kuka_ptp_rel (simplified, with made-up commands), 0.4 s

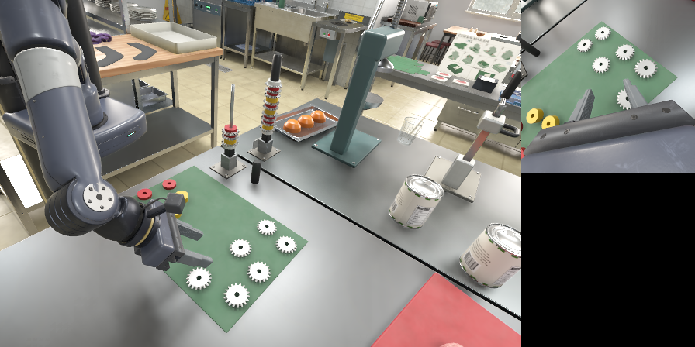R joints 30 61 66 54 60 66, 636 -153 57, 43 56 -71, 79 -61 0, 56. Torso joints 495. Base. Camera 859 -420 512, -32 73 -61, 87 48 11

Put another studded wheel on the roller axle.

PTP_REL {A1 1.27, A2 4.57, A3 -7.14, A4 -1.53, A5 2.36, A6 1.64}
